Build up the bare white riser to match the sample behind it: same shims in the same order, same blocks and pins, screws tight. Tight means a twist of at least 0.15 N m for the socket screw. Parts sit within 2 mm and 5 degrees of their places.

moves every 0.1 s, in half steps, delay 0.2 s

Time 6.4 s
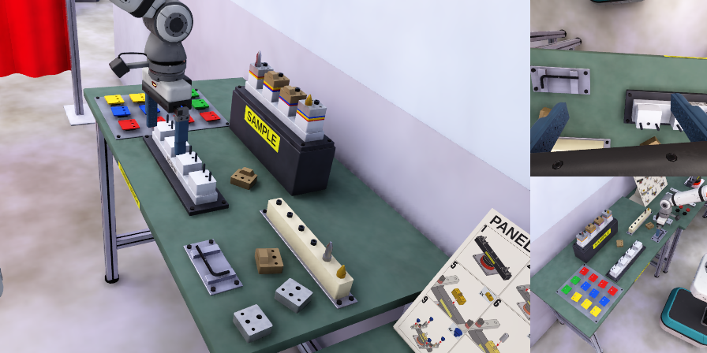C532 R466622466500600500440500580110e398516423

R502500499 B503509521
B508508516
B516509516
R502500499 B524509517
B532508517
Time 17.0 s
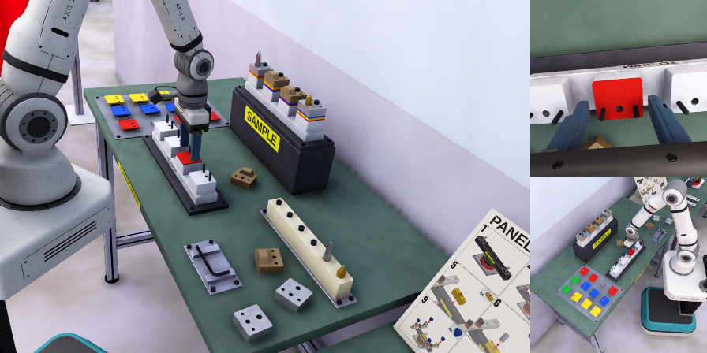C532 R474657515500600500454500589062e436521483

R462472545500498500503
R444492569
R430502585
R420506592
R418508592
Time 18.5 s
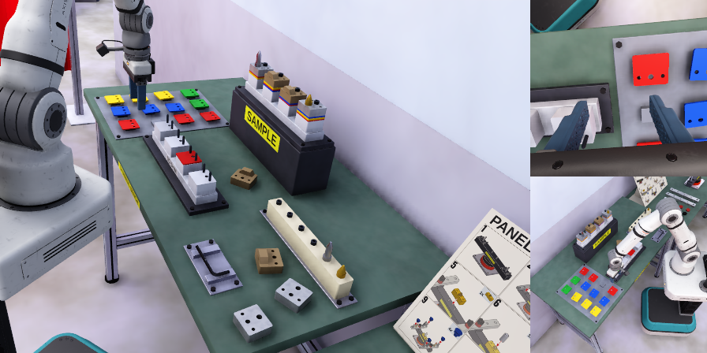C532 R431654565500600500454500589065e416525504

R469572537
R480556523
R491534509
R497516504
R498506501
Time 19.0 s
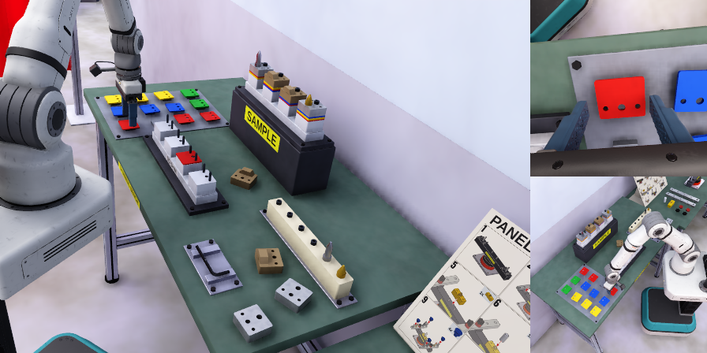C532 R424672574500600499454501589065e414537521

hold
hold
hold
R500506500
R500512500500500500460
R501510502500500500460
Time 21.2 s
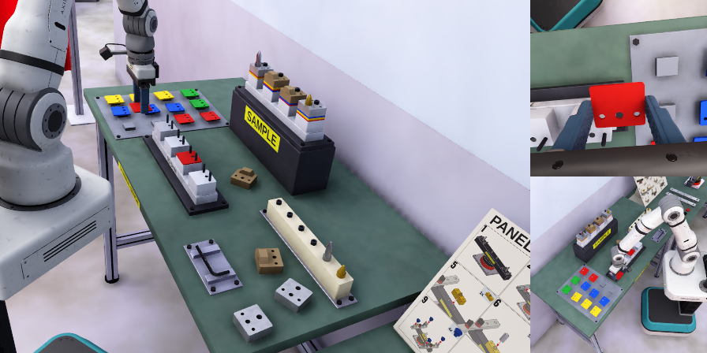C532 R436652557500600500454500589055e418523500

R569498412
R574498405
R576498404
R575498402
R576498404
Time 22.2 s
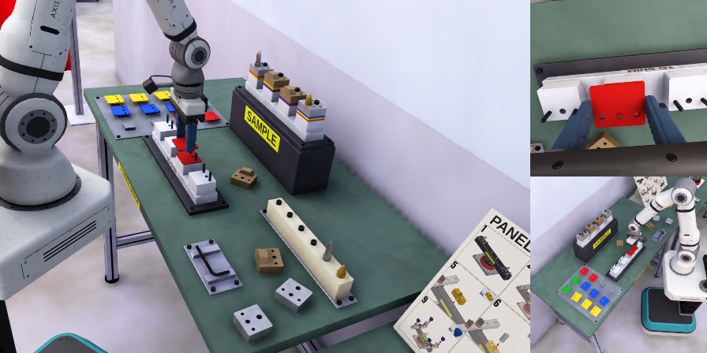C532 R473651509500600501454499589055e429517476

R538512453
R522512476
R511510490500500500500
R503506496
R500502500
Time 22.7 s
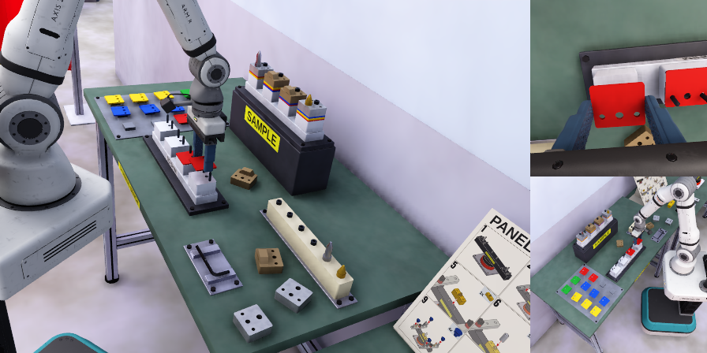C532 R484654495500600500454500589055e436518471

hold
hold
hold
R500508500
R502514499500498500500
R502520499
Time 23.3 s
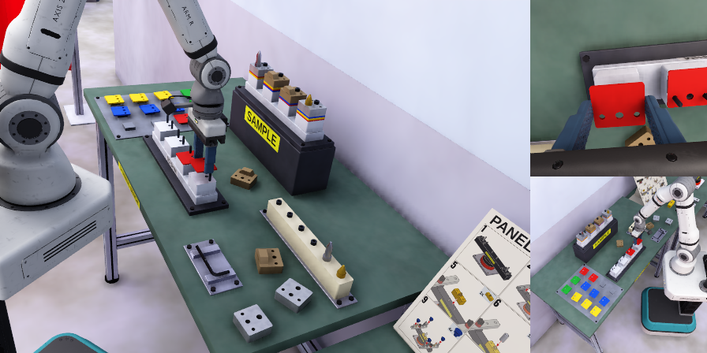C532 R484654495500600500454500589055e437519472

R500522500
R500524500
R500524500
R500518500
R500510500500500500510
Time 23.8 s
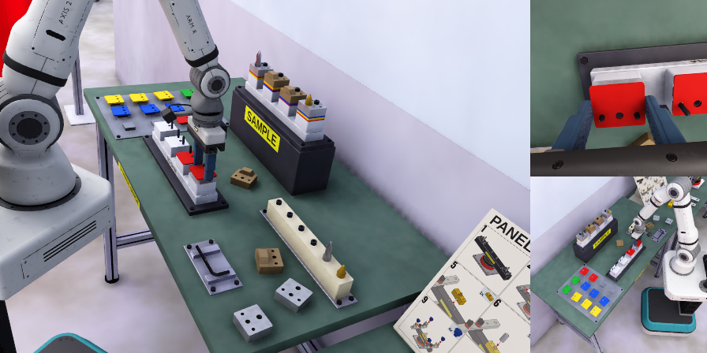C532 R485660495500600500454500589055e442521474

R500504500500500500507
hold
hold
hold
hold
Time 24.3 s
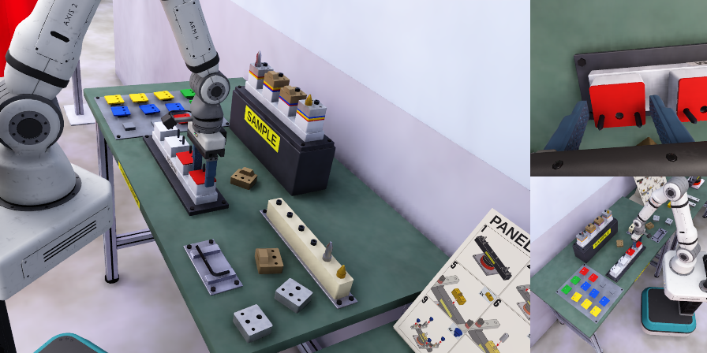C532 R485663495500600500454500589063e445522475

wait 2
R500482500
R498460501
R497438504
R494430512
R486446531
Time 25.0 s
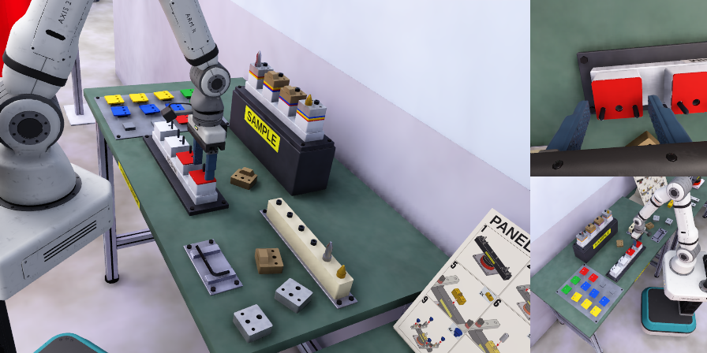C532 R484657495500600500454500589062e441520473

R474472552500500500503
R461494581500498500500
R452504603
R445508613500498500500
R444510615501496502500
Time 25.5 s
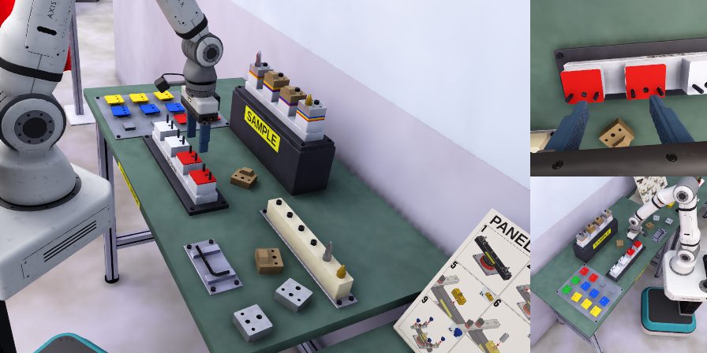C532 R478647509501600500453500588065e430517473

R444510615
R444512615
R444510615502498499500
R444510615
R443512613501496502500
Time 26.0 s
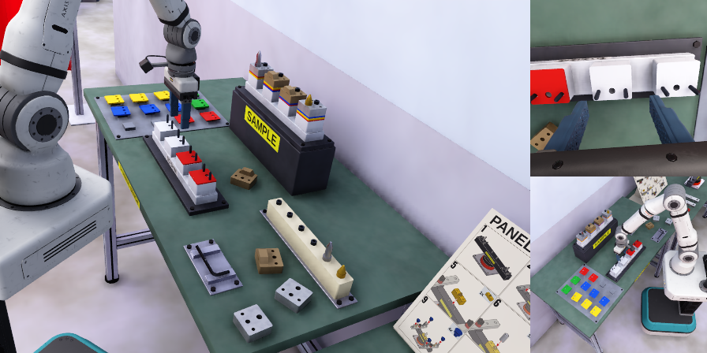C532 R463650541500600500451501587065e428521489

R444514615
R446520614
R445528613503498501500
R446538610
R450546608502498499500
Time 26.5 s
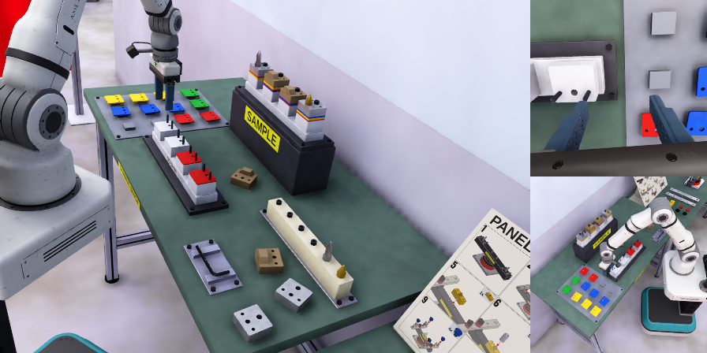C532 R448654572500600499449501586065e425529508

R452552603500496500500
R454556595
R467554571
R480548545
R491532522
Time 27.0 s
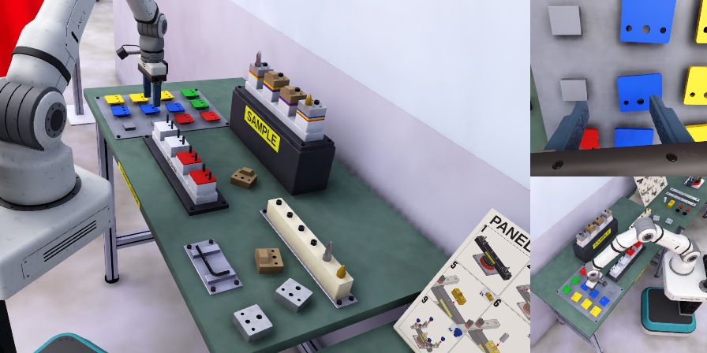C532 R435667600500600499447501585065e420546529

R497518508
hold
R502502499
hold
hold
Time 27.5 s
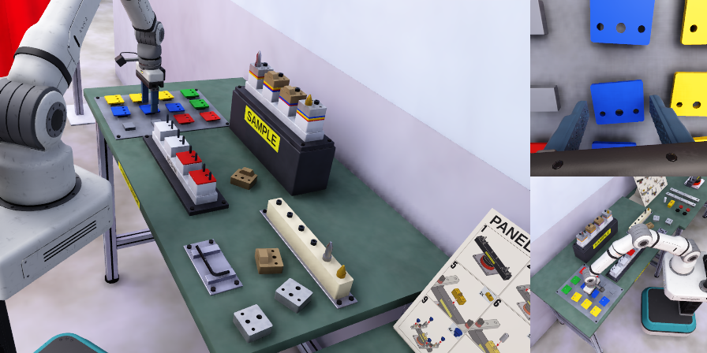C532 R433673604500600499447501585065e419553535

hold
R500506500
R498512501500500500460
R498510501500500500460
R499504498500500500460
R501500497500500500460
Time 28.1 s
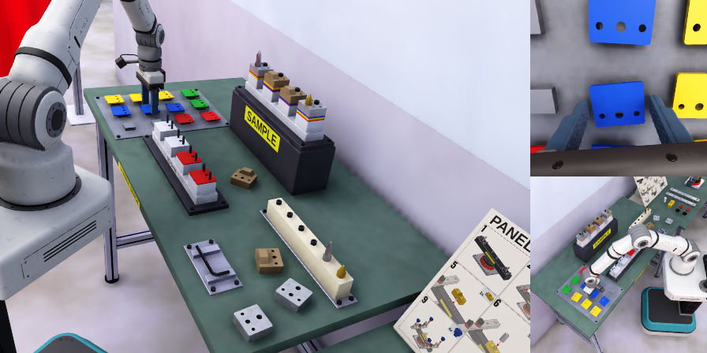C532 R433675604500600500447500585060e419554536

R499498498500500500490
R500484500500500500490
R504466494500500500490
R511452477
R520446455
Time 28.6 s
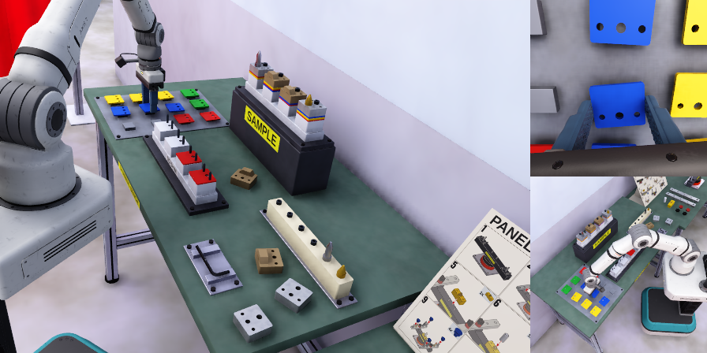C532 R433672604500600500447500585055e419554535

R533446429500502500500
R541452409500504500500
R546456401500504500500
R548458395500504500500
R548464393498504501500
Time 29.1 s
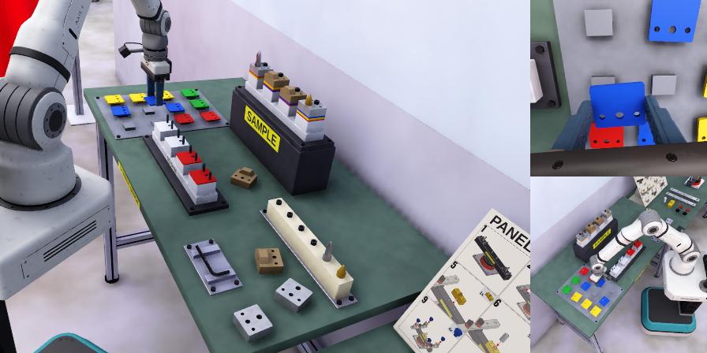C532 R441659586500600501449499586055e422539522

R550474392
R550484392497504499500
R549490390
R548494393497504499500
R547498400
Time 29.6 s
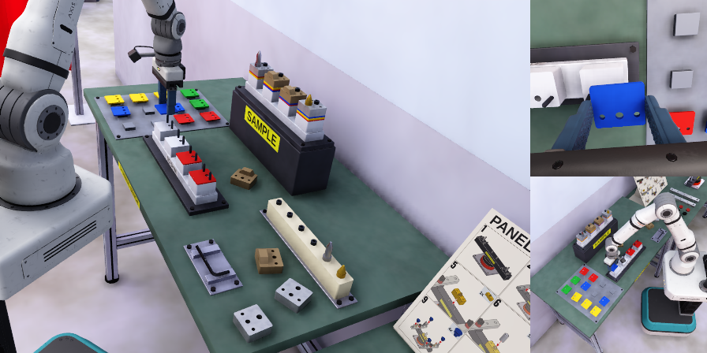C532 R454652557500600500452500588055e426526502

R537506420500502500500
R525512446500502500500
R513514472
R506512488
hold
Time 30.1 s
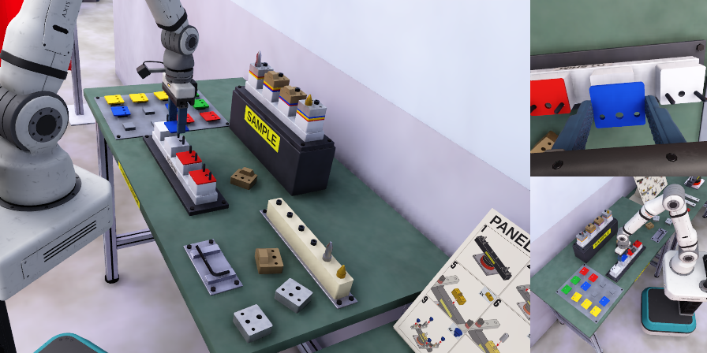C532 R463653535500600501454499589055e429521489

hold
hold
R501508502
R501514502500502500500
R500520500
R499522498
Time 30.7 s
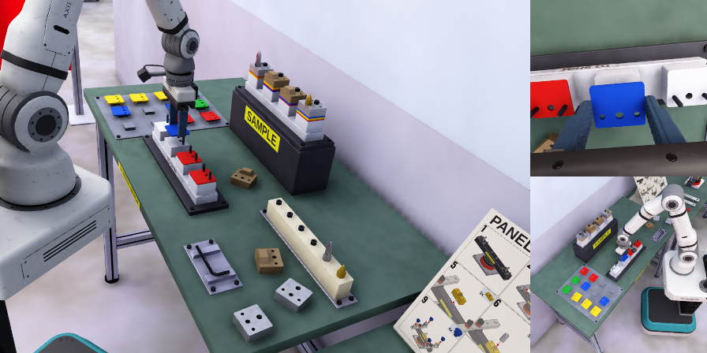C532 R464655535500600500454500589055e430522490

R500524500
R500522500
R500516500
R500510500500500500510
R500504500500500500507
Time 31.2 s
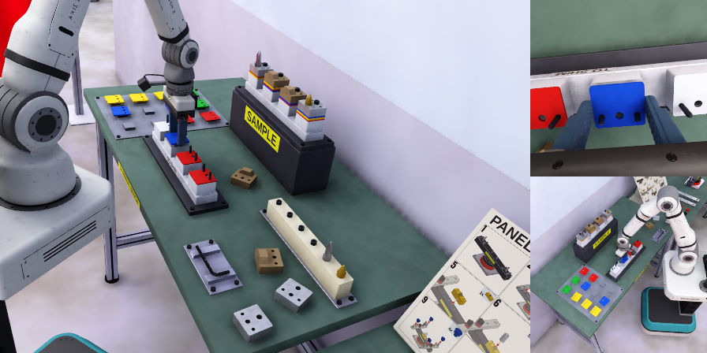C532 R464661535500600500455500589055e433524494

hold
hold
hold
hold
hold
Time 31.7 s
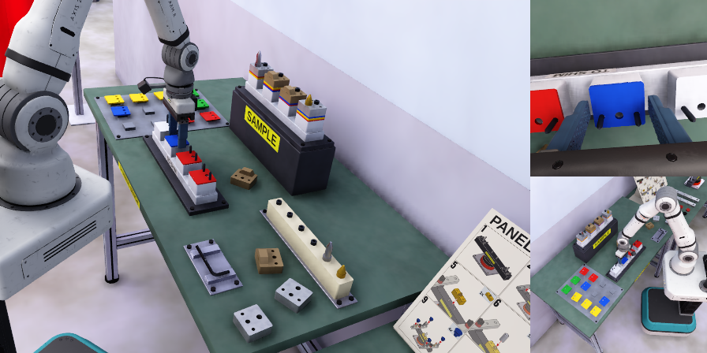C532 R464662535500600500455500589062e434525495

hold
R500482500
R500462500
R500442504
R499436512
R498452534
R497476559500500500503
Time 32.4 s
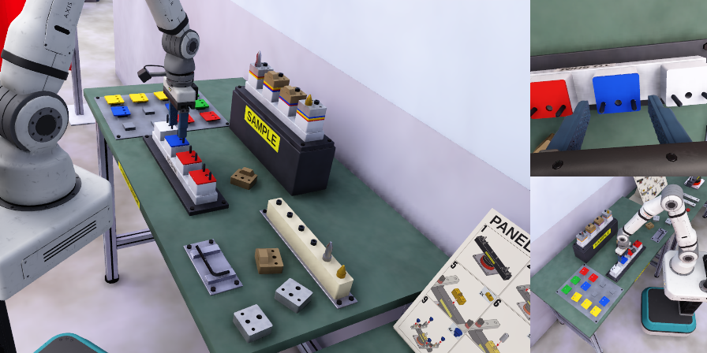C532 R464653536500600500455500589062e430522490

R497498590
R495510611
R492518619
R492524619
R493536616
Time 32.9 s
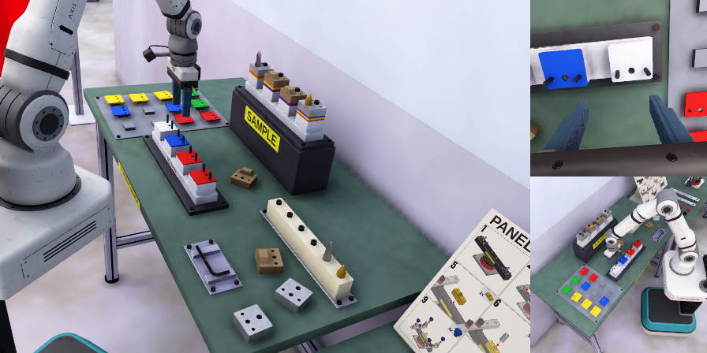C532 R463649557500600500455500589065e429525498

R494550612502498499500
R495566600
R496574584
R497568559
R498554534
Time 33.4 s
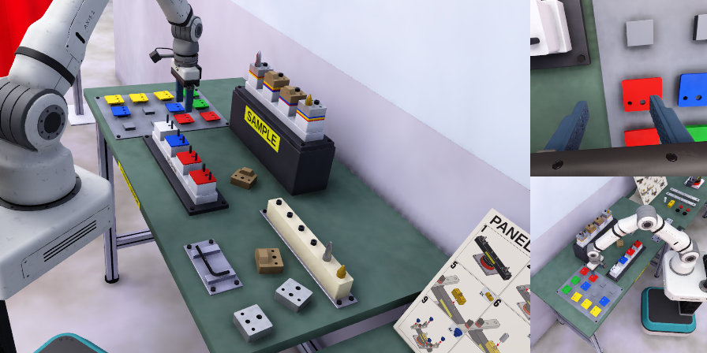C532 R461662587500600499454501589065e433541521

R499534516
R500518504
hold
hold
hold
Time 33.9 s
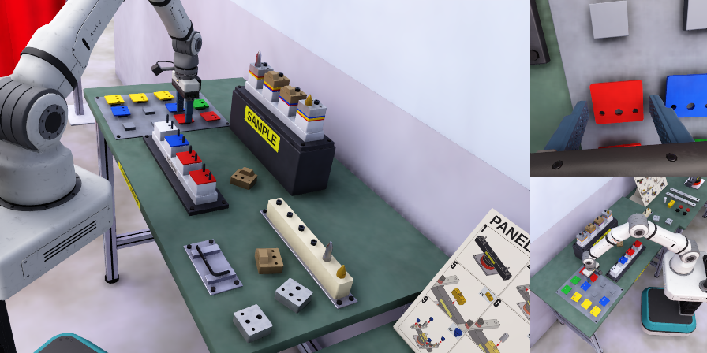C532 R461673594500600500454500589065e434552530

R500506500
R500512500500500500460
R500510500500500500460
R502502499500500500460
R501500497500500500460
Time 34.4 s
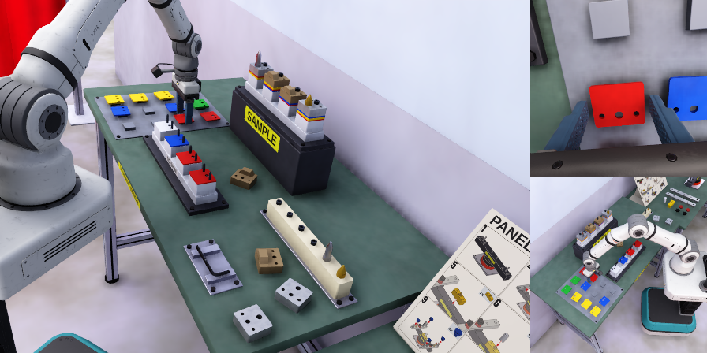C532 R461675594500600500454500589061e435553531

R499496498500500500490
R499482498500500500490
R499464494500500500490
R500446473
R503434450
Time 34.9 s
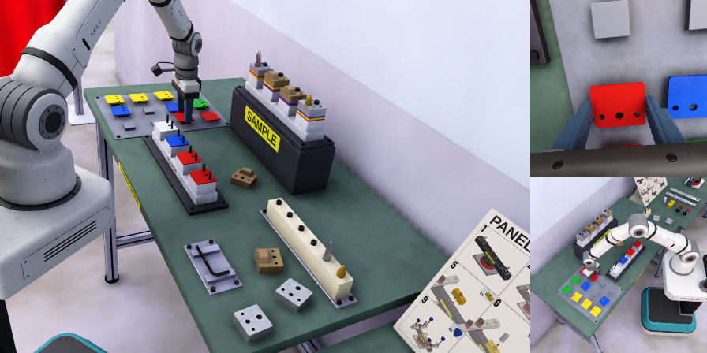C532 R461672594500600500454500589055e434552530

R504432425
R504436412
R504450420
R504464438
R504480454
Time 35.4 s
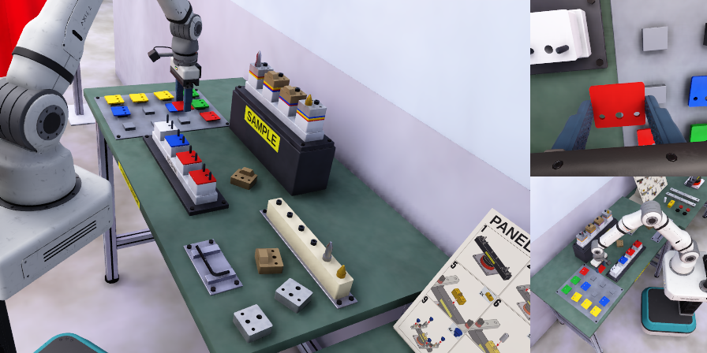C532 R462655576500600501454499589055e432537515

R503490454
R502494430
R504496403
R506496386
R506500388
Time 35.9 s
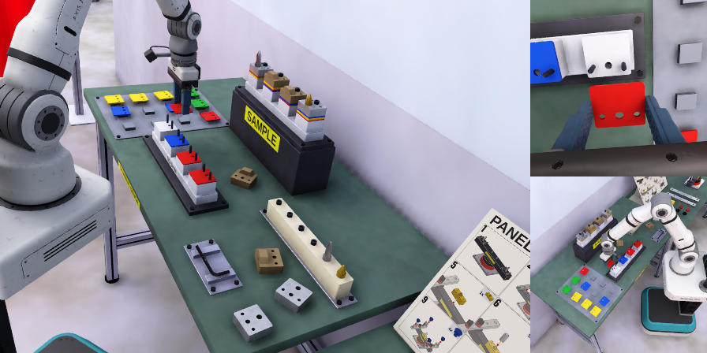C532 R463652559500600500454500589055e430528504

R504506412
R504512438
R502514468
R500510487
R500506496
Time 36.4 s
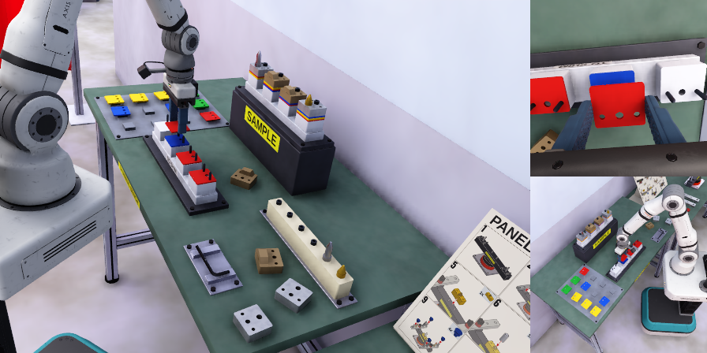C532 R464653536500600500454500589055e429521490

hold
hold
hold
R501508502
R501518502
R501526502
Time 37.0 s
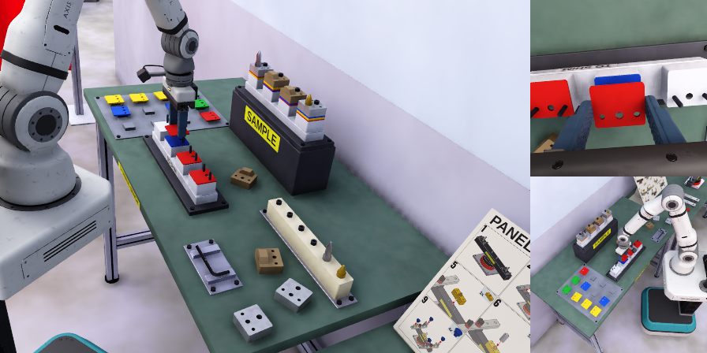C532 R464654535500600500454500589055e430521490

R500528500
R500522500
R500514500500500500510
R500506500500500500507
R500502500
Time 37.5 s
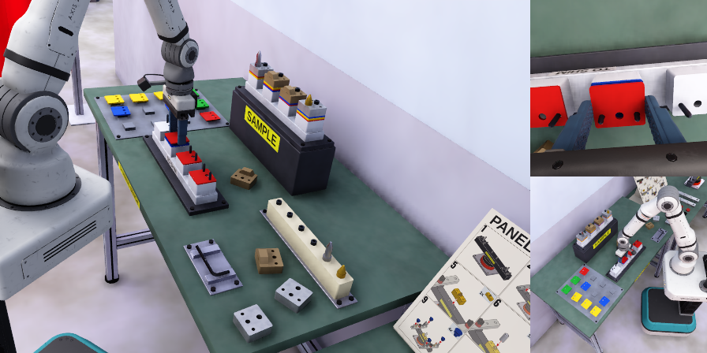C532 R464660535500600500454500589055e433524494

hold
hold
hold
R500482500
R500462500
R498444505
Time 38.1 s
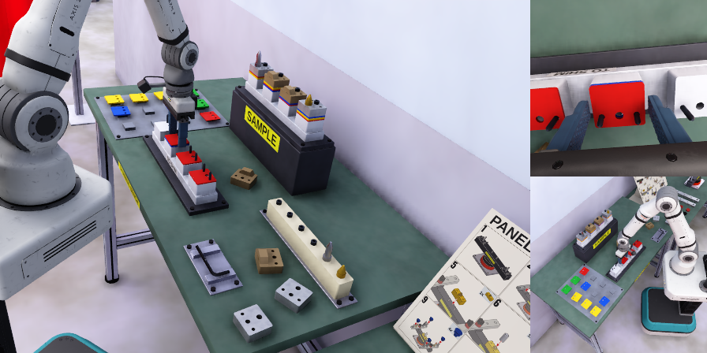C532 R464661535500600500454500589062e433525495

R496438515
R494456538
R491482564500502500503
R485502594
R481514613
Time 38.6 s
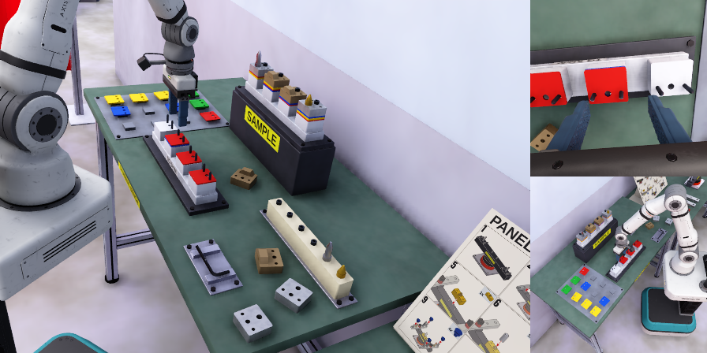C532 R463648541501600500454500589062e428520489

R480518620
R480522620501502502500
R480526620
R480532620
R479540619502502499500
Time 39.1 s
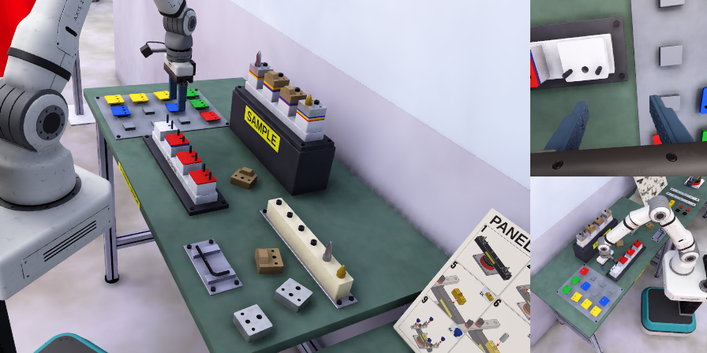C532 R458652572500600499456501590065e429530507

R479546614
R481550609
R483552599
R489552574
R493546545502502499500
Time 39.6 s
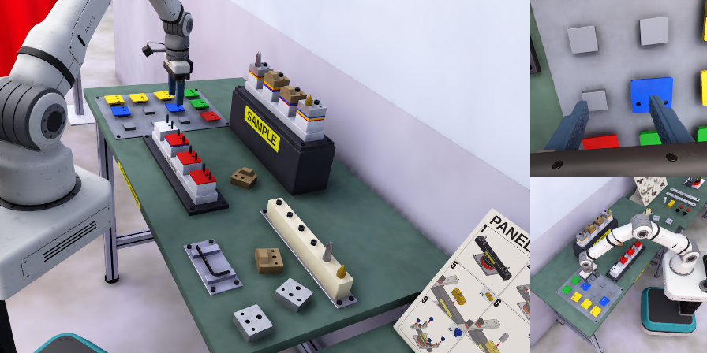C532 R453664603500600499457501590065e429549530

R496530520
R499516507
R501506502
R502502499
hold
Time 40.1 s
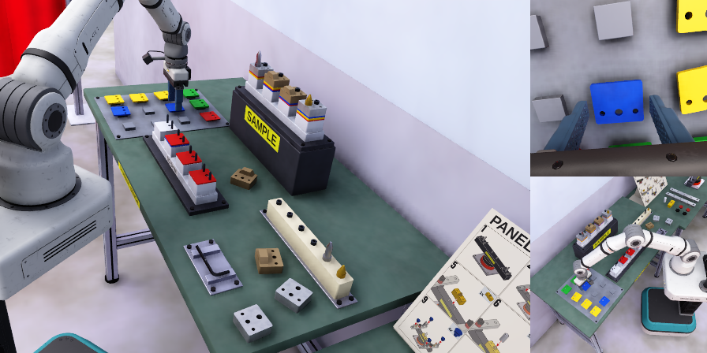C532 R451673612501600500458500591065e429562539

hold
hold
R500506500
R499512498500500500460
R499510498500500500460
R500504500500500500460
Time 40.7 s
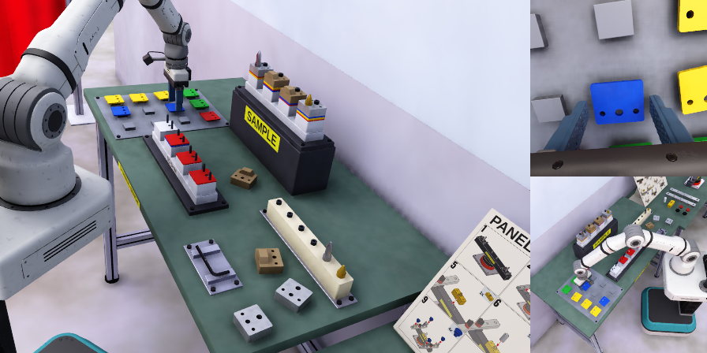C532 R452673612501600500457500591065e429562539

R500500500500500500460
R500500500500500500490
R500500500500500500490
R500498500500500500490
R501484497
R501466493
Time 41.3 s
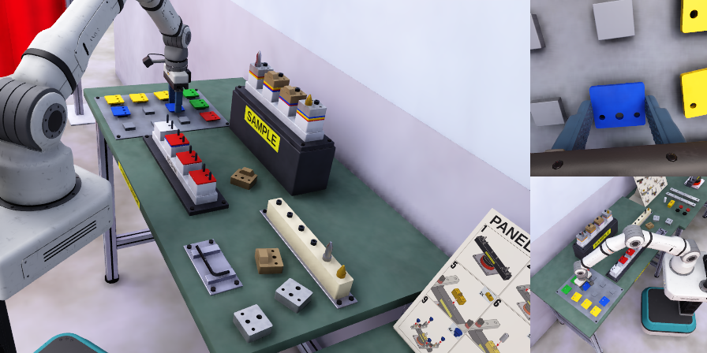C532 R452675612501600500457500591055e429563539

R504454476
R510448455
R518450427
R523456405498498501500
R527460394
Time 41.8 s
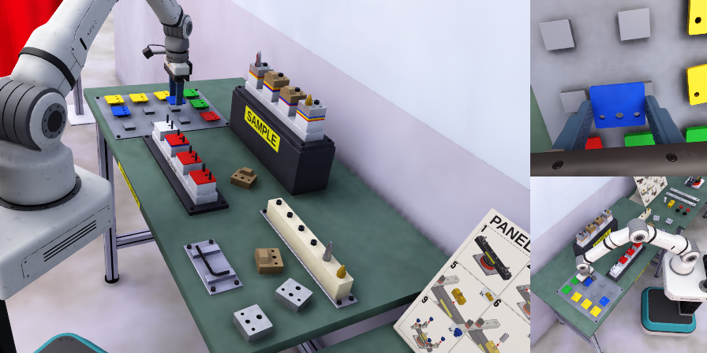C532 R453664605501600500457500590055e429554534

R526462392
R526464388
R527470385500498500500
R527478385
R527486385
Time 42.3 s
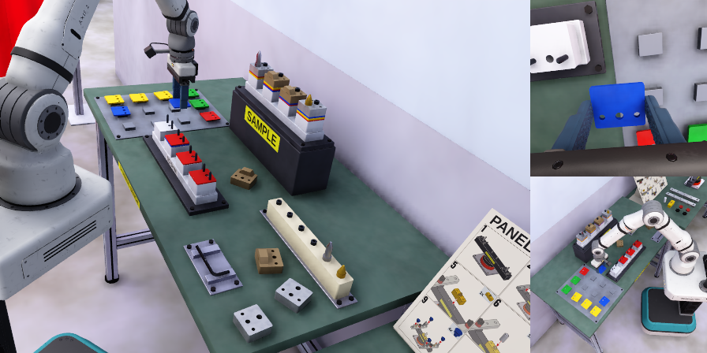C532 R460654575500600500456500590055e430535514

R527492385
R529494384498498501500
R529496384
R529496384
R527498390
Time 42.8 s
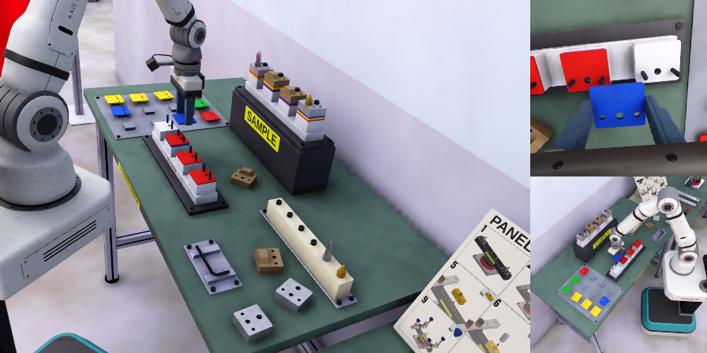C532 R467651543500600501455499589055e431524495

R524502398
R520508422497498499500
R514512447
R509512472
R503510488
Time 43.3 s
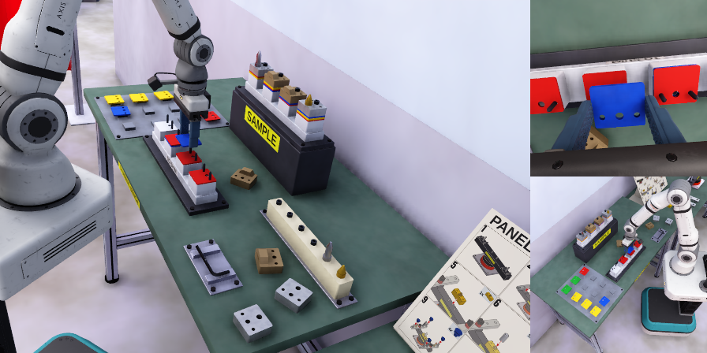C532 R473652517500600500454500589055e432519481

R503506496
hold
hold
hold
R498508501
R498520501
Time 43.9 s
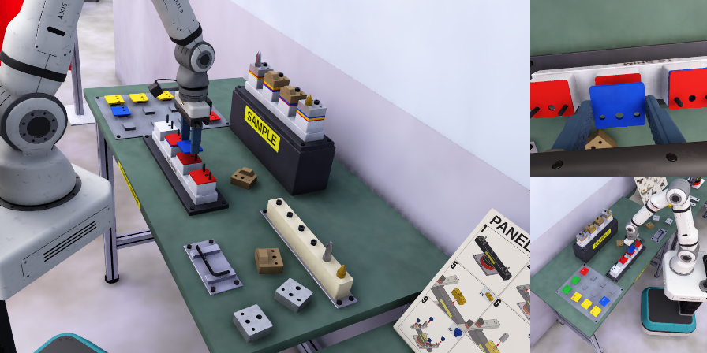C532 R474654514500600500454500589055e433519480

R500526500
R500528500
R500524500
R500514500502500499510
R500506500500500500507
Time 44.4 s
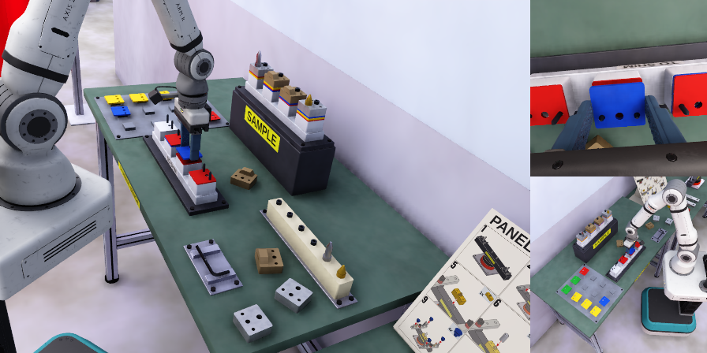C532 R474659515500600500454500589055e437521484

hold
R500500500
hold
hold
R500482500
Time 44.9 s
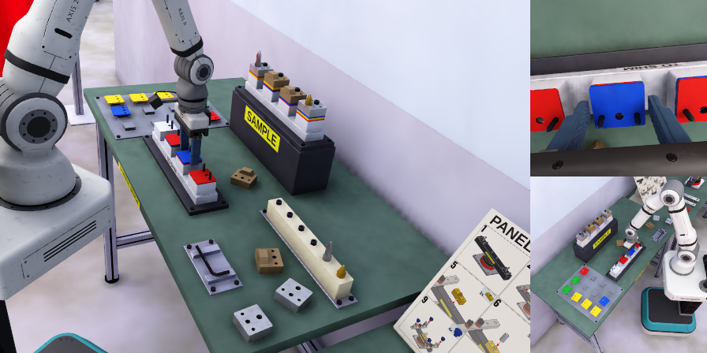C532 R474661515500600500454500589062e438522485

R498462501
R495444504
R493438512
R485454534
R472478558500500500503
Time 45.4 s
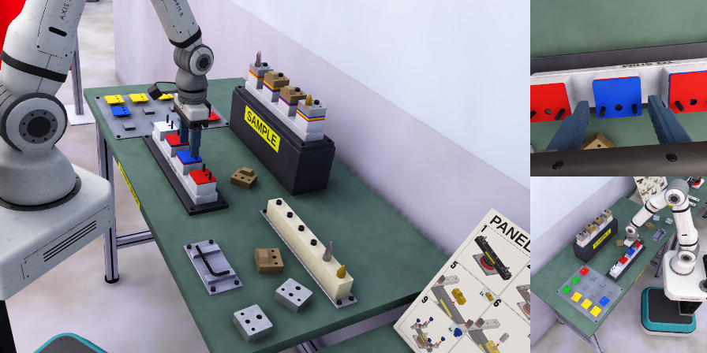C532 R474654515500600500454500589062e433519480

R460498583
R448508600
R443510609
R444510611
R444512611503502501500
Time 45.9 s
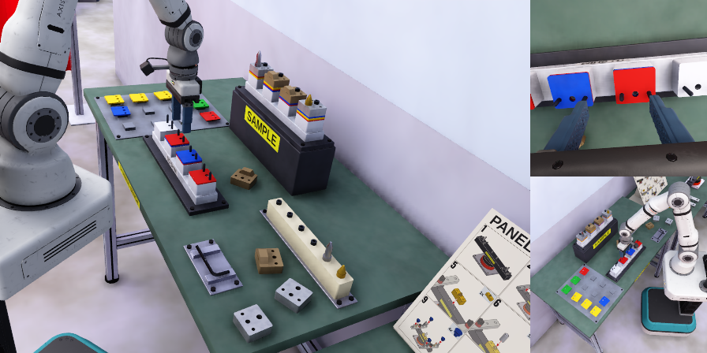C532 R465648533501600499454501589065e428519485

R444512611
R444514611
R443516609
R443522609
R443526609
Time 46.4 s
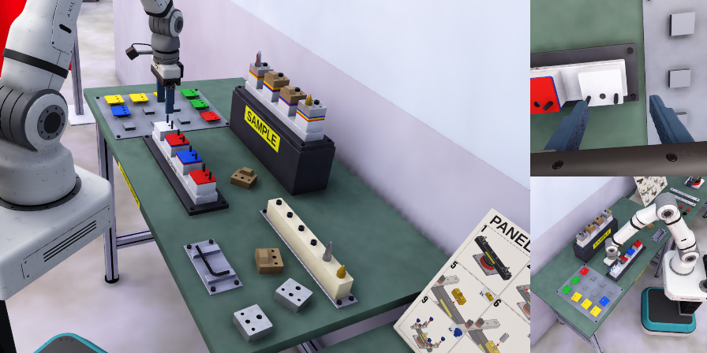C532 R450651563501600500455501589065e424526504

R445532608
R447534607
R447534607500502500500
R447536607
R447538603
